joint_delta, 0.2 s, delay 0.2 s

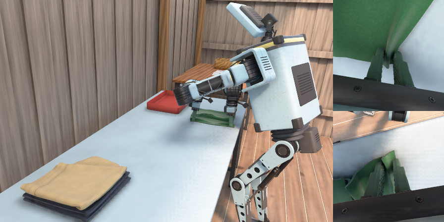R joints 92 -8 -106 109 -110 85 -82, 201 92 16, -7 -3 -100, -40 92 0, 16. L joints 81 45 -82 118 57 -89 107, 411 199 16, 8 6 -99, -58 82 1, 18. Torso joints 433. Base. Camera -576 1469 636, 65 -68 -34, -71 -71 4

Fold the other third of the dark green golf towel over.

R499500498499498499500490 L513490486489504506505489 B500500500
